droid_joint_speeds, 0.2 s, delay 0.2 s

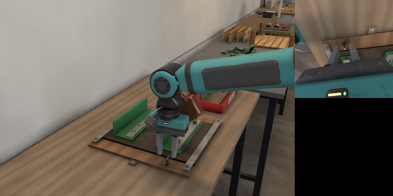R joints -4 -11 117 0 74 83, 532 34 898, 0 0 -100, 98 19 0, 33. Camera 149 714 1402, 51 -76 -39, -83 -56 1

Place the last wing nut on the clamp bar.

[0.00, 0.02, 0.09, 0.00, -0.11, 0.00, 0.70]
